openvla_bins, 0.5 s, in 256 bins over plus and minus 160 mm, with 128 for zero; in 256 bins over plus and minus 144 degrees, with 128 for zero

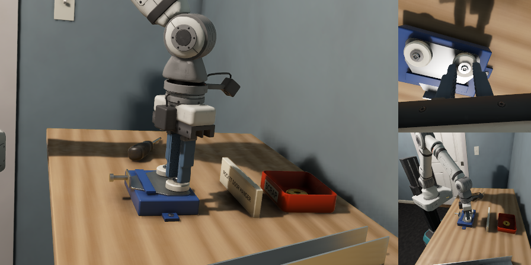R -35 66 903, -10 97 24, 60 25 -76, 23. Base. Camera 344, 10 -97 -24

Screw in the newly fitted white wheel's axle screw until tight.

128 128 128 134 73 114 54 128 128 128
